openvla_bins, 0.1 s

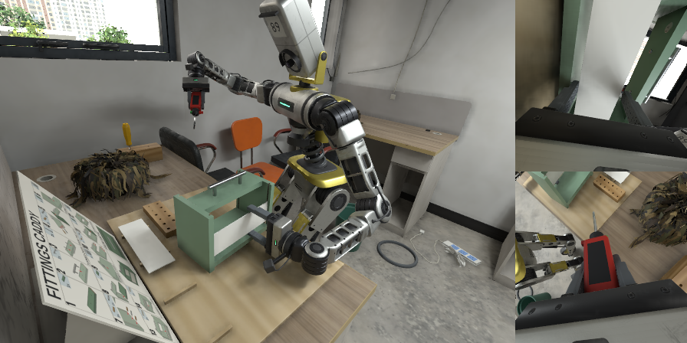R -262 -279 1090, 3 99 -12, -99 2 -13, 42. L -17 144 739, -75 -32 58, 3 -89 -45, 78. Base. Camera 533, 6 -90 -43

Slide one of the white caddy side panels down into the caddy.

128 128 128 128 128 128 74 129 129 127 128 127 129 180 128 128 128
